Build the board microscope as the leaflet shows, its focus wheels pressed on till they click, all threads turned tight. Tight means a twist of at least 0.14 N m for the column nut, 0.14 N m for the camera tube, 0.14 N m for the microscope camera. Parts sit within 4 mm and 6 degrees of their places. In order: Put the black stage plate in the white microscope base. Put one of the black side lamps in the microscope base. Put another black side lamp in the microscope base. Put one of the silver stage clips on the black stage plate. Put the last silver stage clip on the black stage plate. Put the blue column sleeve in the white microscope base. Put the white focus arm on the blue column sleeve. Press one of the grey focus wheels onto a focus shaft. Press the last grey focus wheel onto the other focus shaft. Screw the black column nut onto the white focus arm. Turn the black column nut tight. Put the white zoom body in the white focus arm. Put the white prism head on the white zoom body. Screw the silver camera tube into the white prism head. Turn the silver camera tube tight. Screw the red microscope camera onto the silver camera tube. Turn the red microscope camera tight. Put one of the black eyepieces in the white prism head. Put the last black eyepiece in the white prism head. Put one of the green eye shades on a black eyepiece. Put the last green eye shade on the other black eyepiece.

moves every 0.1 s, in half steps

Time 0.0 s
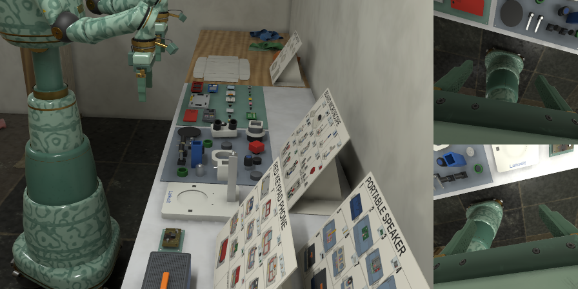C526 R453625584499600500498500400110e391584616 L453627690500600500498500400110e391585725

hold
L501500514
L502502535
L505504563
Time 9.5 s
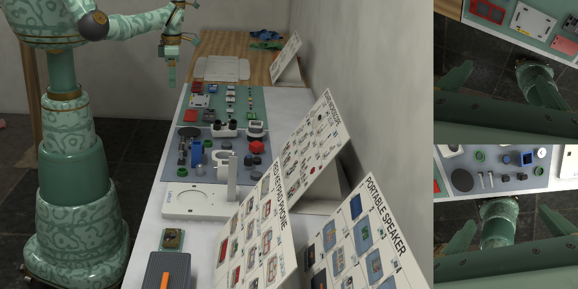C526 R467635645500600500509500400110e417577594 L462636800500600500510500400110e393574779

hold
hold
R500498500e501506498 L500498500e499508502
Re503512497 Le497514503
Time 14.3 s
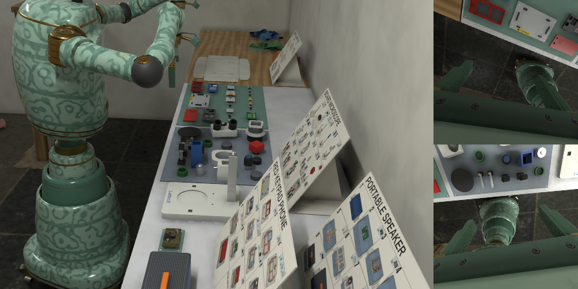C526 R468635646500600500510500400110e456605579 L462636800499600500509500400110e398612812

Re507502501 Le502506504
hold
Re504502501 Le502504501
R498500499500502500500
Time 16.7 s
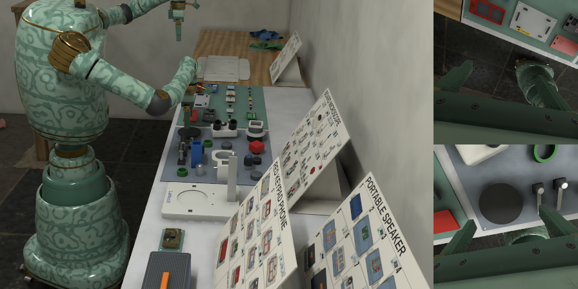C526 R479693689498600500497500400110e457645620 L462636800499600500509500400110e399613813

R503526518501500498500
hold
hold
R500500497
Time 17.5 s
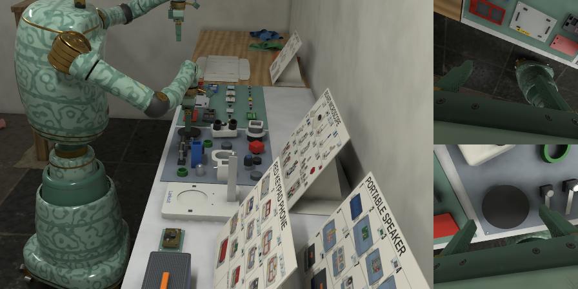C526 R480696690499600500497500400110e456648622 L462636800499600500509500400110e399613813

R501526498
R500530500
R499528502500500497500
R500520500
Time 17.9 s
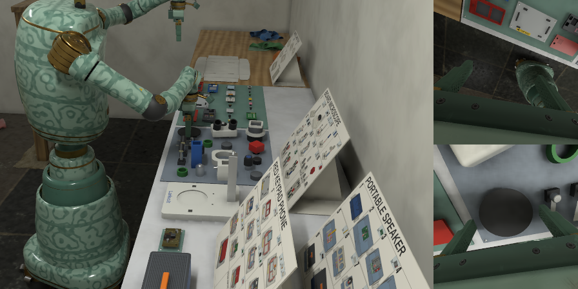C526 R480702690500600500496500400110e454651623 L462636800499600500509500400110e399613813

R498512499
R498506499
hold
hold
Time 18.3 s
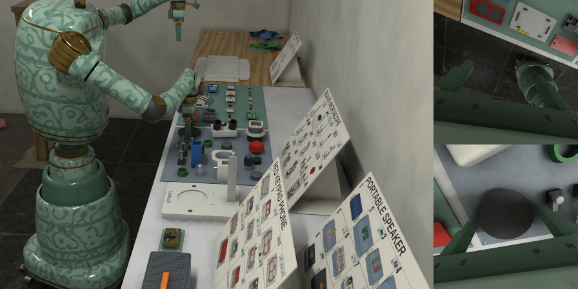C526 R480704690500600500496500400110e453652623 L462636800499600500509500400110e399613813

R500498500500500500460
R500498500500500500460
R500498500500500500460
R500498500500500500490
R500498500500500500490
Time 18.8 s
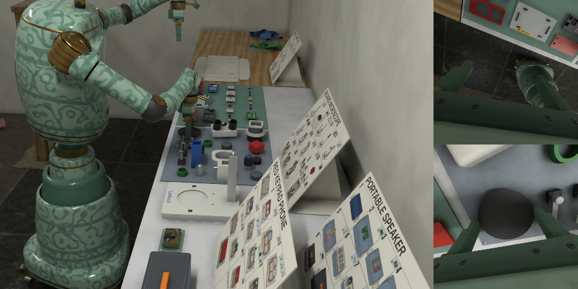C526 R480704690500600500496500400093e453651623 L462636800499600500509500400110e399613813

R497500500500500500490
hold
hold
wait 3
R501478493
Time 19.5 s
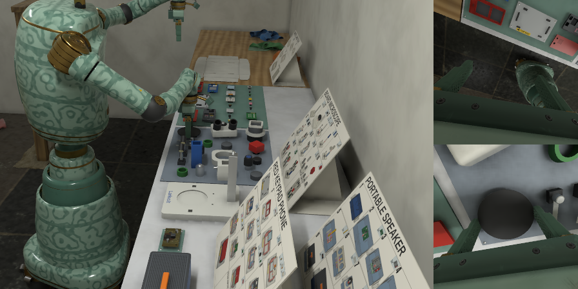C526 R480704690500600500496500400093e453652623 L462636800499600500509500400110e399613813

R502456478
R502440450
R503434420
R508434395e510466402
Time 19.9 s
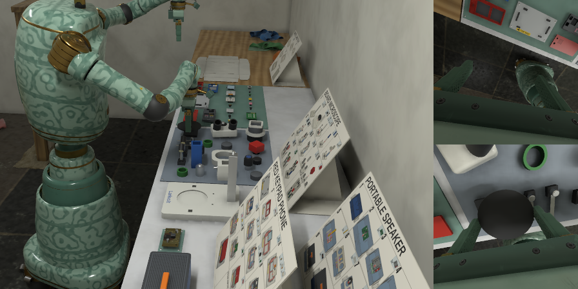C526 R481692681501600501496501400093e457646612 L462636800499600500509500400110e399613813

R508440383e500466392
R507450377e489466390
R508458370e479468390
R508468367e466472393
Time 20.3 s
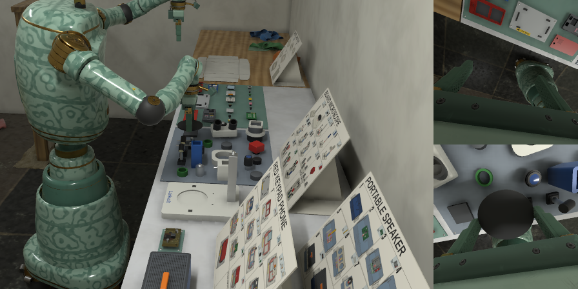C526 R483681654501600501497501400093e454639589 L462636800499600500509500400110e399613813

R508476367e454476398
R509484365e445478406
R507492364e437482413
R507500364e434486420
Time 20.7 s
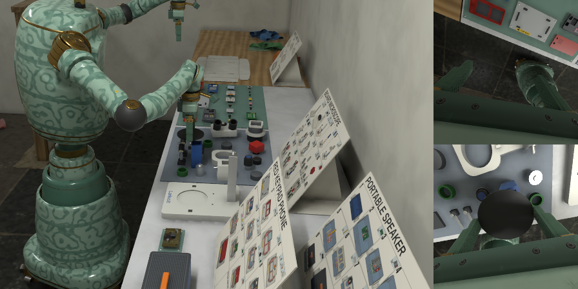C526 R485677626500600501497501400093e443635568 L462636800499600500509500400110e399613813

R509508365e433486430
R509518365e433486440
R508526367e435488450
R508536370500502500500
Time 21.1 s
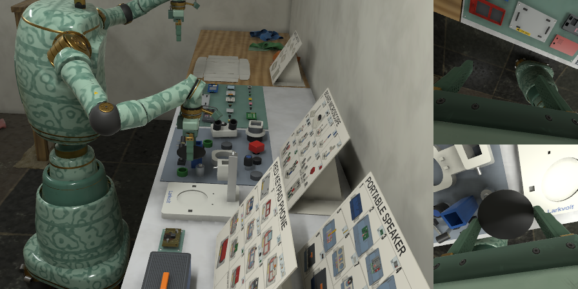C526 R487680600500600500497500400093e428632555 L462636800499600500509500400110e399613813

R509544375
R509554384
R507562397
R504560426
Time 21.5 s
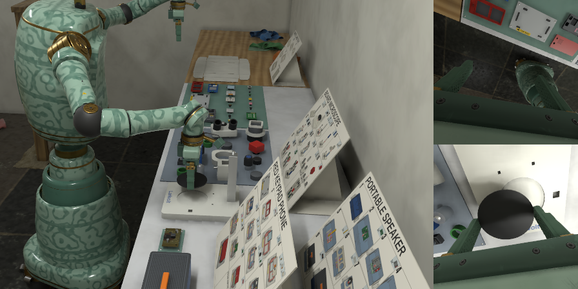C526 R489693572499600501496501400093e420632550 L462636800499600500509500400110e399613813

R504550454
R501530480
R500510497
hold
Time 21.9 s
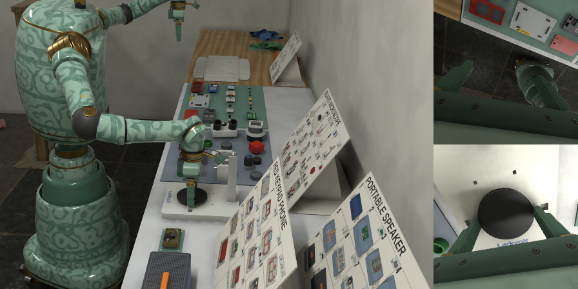C526 R489700565500600501496501400093e419634550 L462636800499600500509500400110e399613813

hold
R499500502
hold
R499500502
hold
R499498502
hold
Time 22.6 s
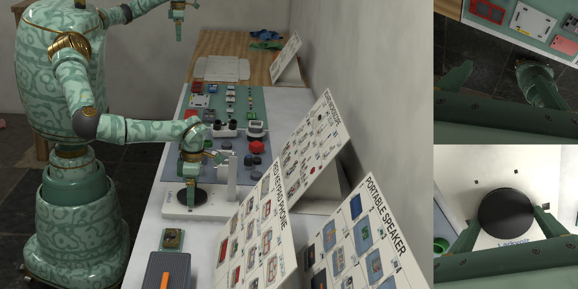C526 R489700566500600501496501400093e419634550 L462636800499600500509500400110e399613813

hold
R500504500
R501506498500498500500
R500506500
R500506500
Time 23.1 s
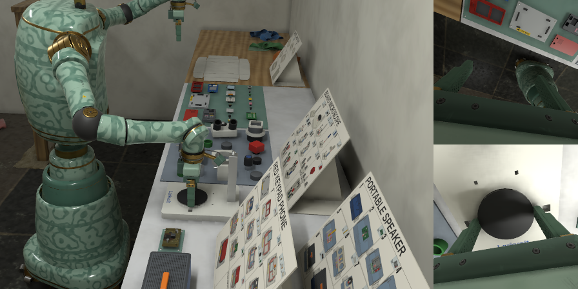C526 R489701566500600501497501400093e419635551 L462636800499600500509500400110e399613813

hold
R500502500
hold
hold
R500500500500500500513
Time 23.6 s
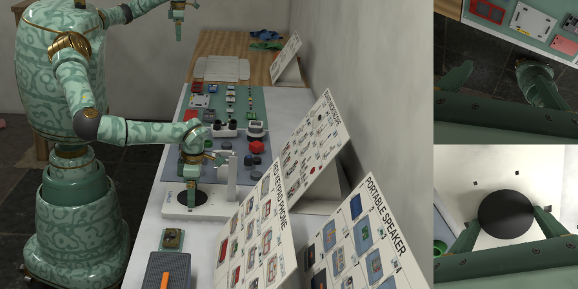C526 R489702566500600500497500400093e420635551 L462636800499600500509500400110e399613813

hold
hold
hold
R497498500
R497482503
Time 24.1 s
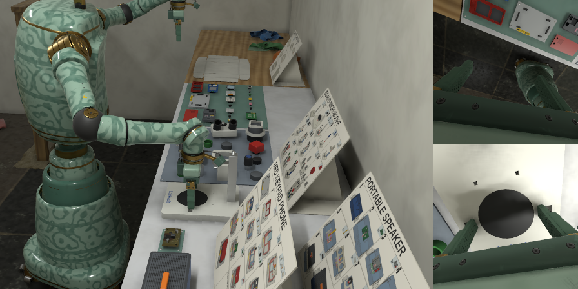C526 R489702566500600500497500400106e420635551 L462636800499600500509500400110e399613813

R498460509500494500500
R494442529500480500500
R491436555500464500490
R488440578500450500500
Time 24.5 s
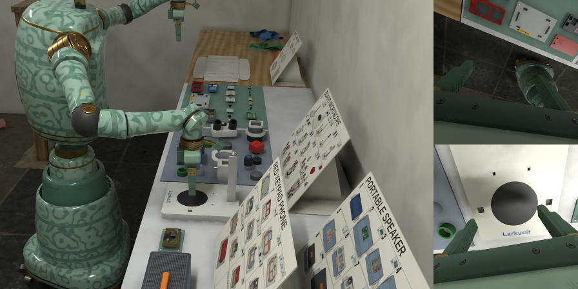C526 R488691572500600500511500401101e420631549 L462636800499600500509500400110e399613813

R485448594502440501473
R483460603502434501500
R483468607500434500477
R482474611500434500500
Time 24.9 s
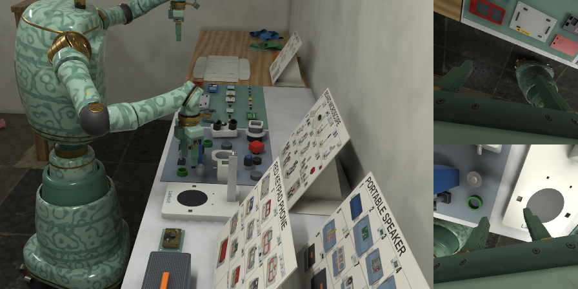C526 R485682593500600500555500416051e425632553 L462636800499600500509500400110e399613813

R483478610499434502484e547528544
R484484611500434503500
R483488613502434501500
R482492611500434500500
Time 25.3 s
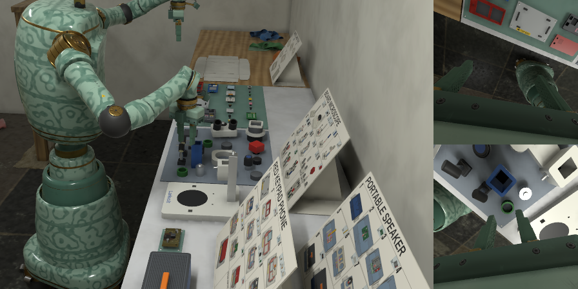C526 R482678618500600500588500453035e436637563 L462636800499600500509500400110e399613813

R481496609500438500500
R483504600500448500500e545526568
R485512588500458500500e534530566
R489520564502474501500e518530551
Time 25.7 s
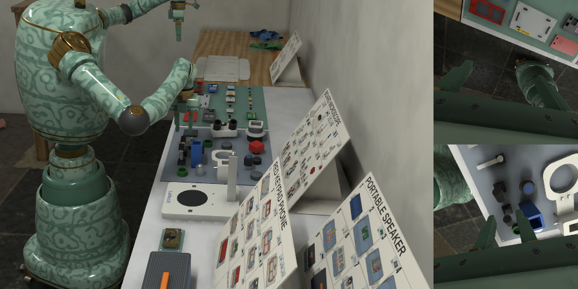C526 R478679639500600499600500492035e446642577 L462636800499600500509500400110e399613813

R494524539
R496518517501498498500
hold
hold
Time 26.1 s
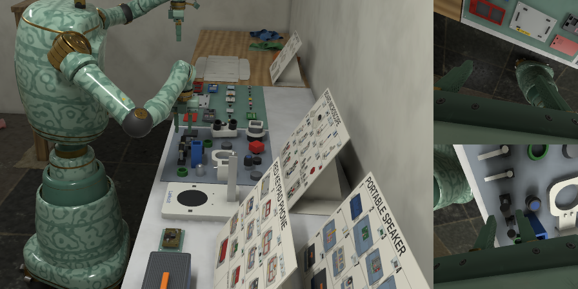C526 R477683645500600500600500497035e447646582 L462636800499600500509500400110e399613813

hold
hold
hold
R500500497
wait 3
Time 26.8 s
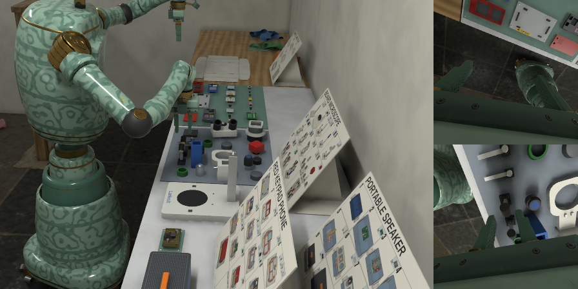C526 R477683644500600500600500496035e447646582 L462636800499600500509500400110e399613813

R500510500
R500522500
R500536500
R498542499
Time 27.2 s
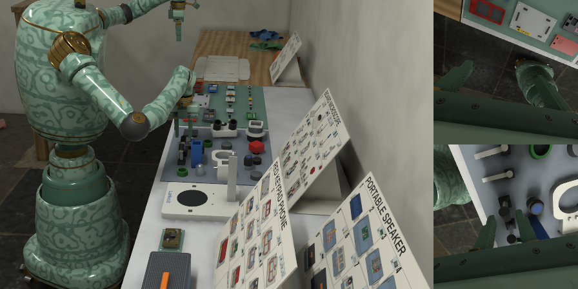C526 R477689644500600500600500496035e445650582 L462636800499600500509500400110e399613813

R498534499500502500500
R500522500
R499512502500500500500
R497506500
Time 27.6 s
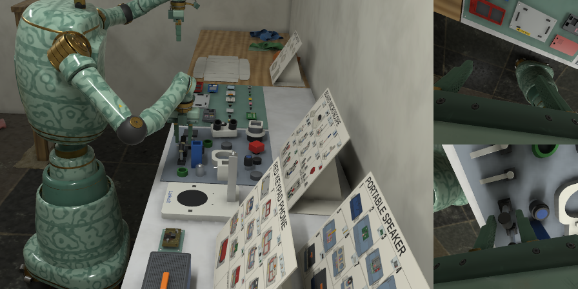C526 R477693644500600500600500496035e442653583 L462636800499600500509500400110e399613813

hold
hold
R500500500500500500465
hold
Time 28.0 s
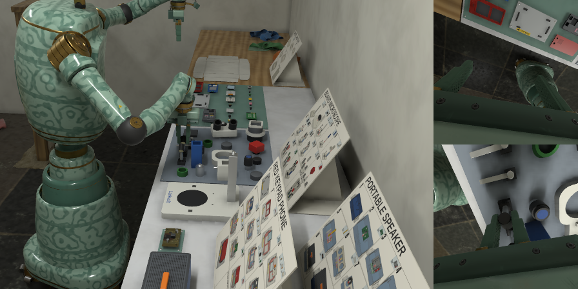C526 R477693644500600500600500496019e442653583 L462636800499600500509500400110e399613813

hold
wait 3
R500490500
R500482500e506494499
R498478499
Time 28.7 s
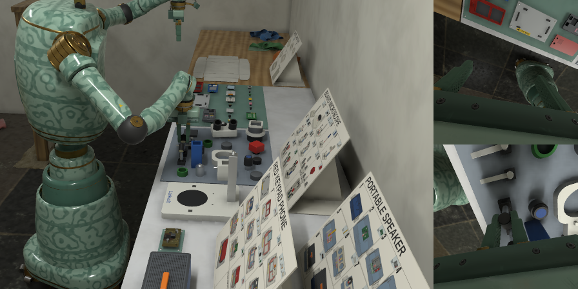C526 R478691644500600500600500496018e443653583 L462636800499600500509500400110e399613813

R498472499500502500500
R501444493500516500500
R502420481500534500500
R505418463500554500500
